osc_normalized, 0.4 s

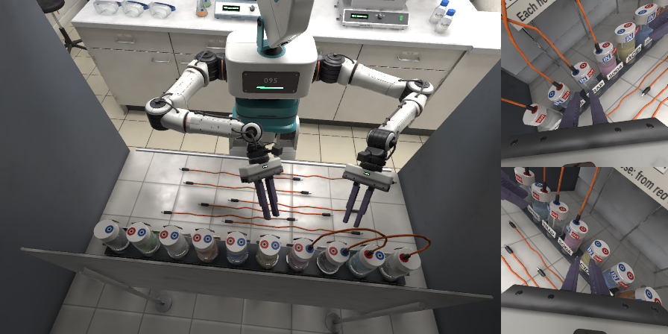R 607 -2 159, 74 24 -62, 49 -82 28, 21. L 626 243 157, 74 -28 -62, -55 -78 -31, 21. Base. Camera 930 -69 907, -55 0 -83, -1 100 1

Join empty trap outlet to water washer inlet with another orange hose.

[-0.139, -0.259, -0.050, -0.260, 0.261, 0.239, 0.67, -0.123, -0.068, -0.052, 0.276, 0.249, -0.258, 0.67, 0.000, 0.000, 0.000]
